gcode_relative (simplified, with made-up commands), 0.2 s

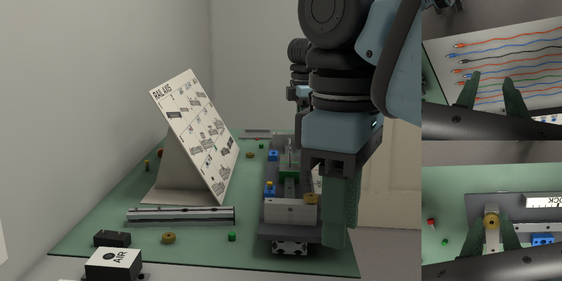R 375 -380 971, 1 0 -100, -20 98 0, 24. L 367 379 1067, -1 0 -100, 38 92 0, 36. Base. Camera 425 764 1268, 18 -94 -28, -98 -17 -3

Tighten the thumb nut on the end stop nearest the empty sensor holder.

T1 G91 G1 X-0.5 Y-0.1 Z0.0 A0.0 B0.0 C-24.0 S0.1
